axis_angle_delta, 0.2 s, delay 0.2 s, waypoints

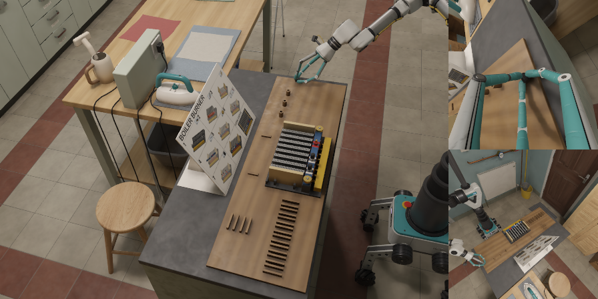R 680 -267 30, 62 33 -71, -62 -34 -71, 10, tips 0 -9 197, 12 5 199, -12 4 198. Base. Camera 485 1201 1202, 25 -62 -74, -95 -29 -7

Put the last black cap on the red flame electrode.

position: -0.1 0.4 5.5; rotation: 0.63 0.34 -0.70 6.0; gripper: 0.0; thumb: 0.0 0.3 -0.1; index: -1.1 -0.4 -0.3; middle: 1.3 -0.2 -0.4
base: 0.0 0.0 0.0
